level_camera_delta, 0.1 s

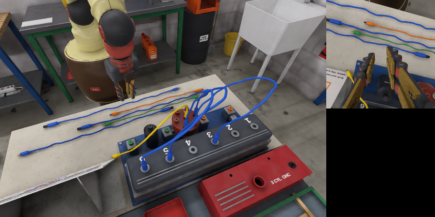R -151 457 466, -13 97 18, 79 -1 62, 26. Base. Camera 659, -2 76 65, 100 2 0

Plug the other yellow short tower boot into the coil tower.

R489506481501534501500 B500500500
